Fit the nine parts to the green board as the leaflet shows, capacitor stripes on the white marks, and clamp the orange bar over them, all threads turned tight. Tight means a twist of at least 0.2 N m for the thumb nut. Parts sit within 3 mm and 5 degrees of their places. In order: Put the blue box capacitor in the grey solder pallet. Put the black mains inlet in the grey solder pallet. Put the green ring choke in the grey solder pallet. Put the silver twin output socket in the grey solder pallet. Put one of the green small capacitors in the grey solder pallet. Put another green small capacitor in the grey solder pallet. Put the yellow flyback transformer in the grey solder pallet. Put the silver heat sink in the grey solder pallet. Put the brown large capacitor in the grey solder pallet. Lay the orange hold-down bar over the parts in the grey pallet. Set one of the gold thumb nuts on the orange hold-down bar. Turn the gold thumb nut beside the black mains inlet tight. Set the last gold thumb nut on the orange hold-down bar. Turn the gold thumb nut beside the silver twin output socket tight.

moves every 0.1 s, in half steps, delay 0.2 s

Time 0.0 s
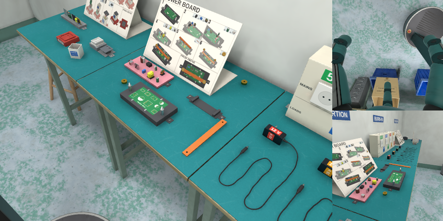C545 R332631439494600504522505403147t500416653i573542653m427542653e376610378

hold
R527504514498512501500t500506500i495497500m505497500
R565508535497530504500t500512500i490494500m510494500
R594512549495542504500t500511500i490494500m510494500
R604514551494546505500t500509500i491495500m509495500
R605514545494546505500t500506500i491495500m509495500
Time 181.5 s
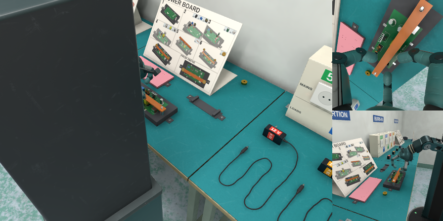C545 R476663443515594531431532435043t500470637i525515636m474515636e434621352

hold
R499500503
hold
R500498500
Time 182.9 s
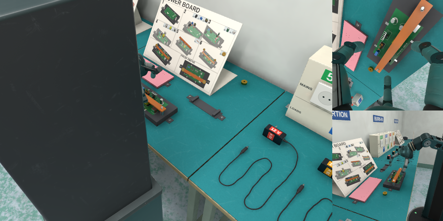C545 R476662444515594531431532436131t500426654i564537654m436537654e434621352

hold
Rt500498500
hold
R491490513504496498500t500511500i495497500m505497500
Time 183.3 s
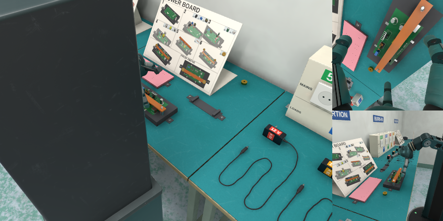C545 R476662444515594531431532436147t500416652i573542653m427542653e434621352

R476472538509488496500t500513500i490494500m509495500
R462466560513482494500t500511500i490494500m510494500
R452482576512482497500t500507500i491495500m509495500
R448496582509482500500t500505500i491495500m509495500
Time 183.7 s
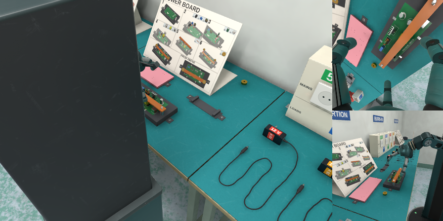C545 R472658451515592537436538433129t500428653i564537653m436537653e435621354

R447500585505482502500t500504500i490494500m509495500
R448502586493482503500t500505500i491495500m509495500
R449502588474482506500t500506500i490494500m509495500
R457510578455484508500t500508500i490494500m509495500
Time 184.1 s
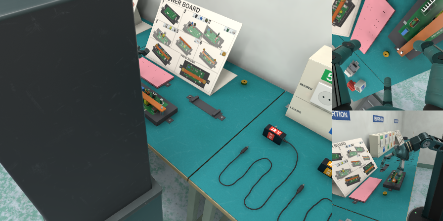C545 R461658468510591540445539426109t500434653i553530653m446531653e437620367

R469524557441488510500t500508500i490494500m510494500
R481528535443490509500t500508500i490494500m510494500
R492514515465494505500t500508500i490494500m510494500
Rt500508500i489494500m510494500
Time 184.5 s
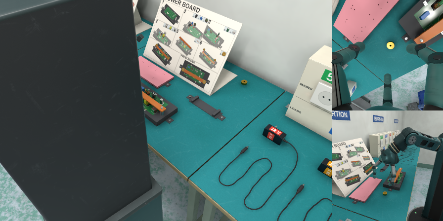C545 R453662480501600505452505413084t500444653i541524653m458524653e439612396

Rt500509500i489494500m511494500
Rt500512500i489494500m511494500
Rt500512500i495497500m506496500
Rt500513499i495497499m505497499
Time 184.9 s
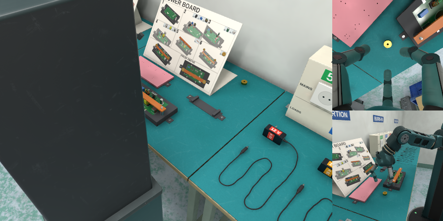C545 R453662480500600500452500412057t500456653i528516653m470517653e439610399

Rt500510499i498499499m502499499
R501502502t500507498i489494496m511494496
Rt500501500i499500500m501500500
Rt500502500i500500501m500500501
